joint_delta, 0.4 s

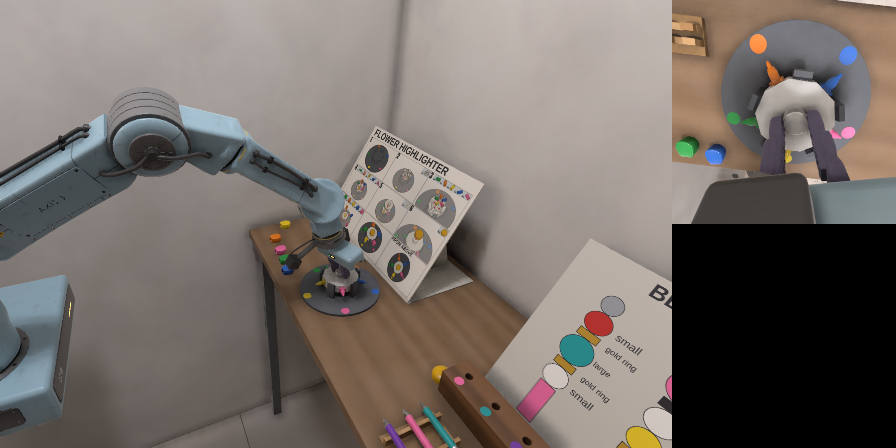R joints 13 55 18 77 -27 42 -22, 729 -20 54, 26 7 -96, 33 -94 2, 22. Torso joints 500. Base. Camera 403 -667 596, 38 77 -51, 90 -43 3

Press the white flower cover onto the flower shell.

R503500504495502515491511 T499
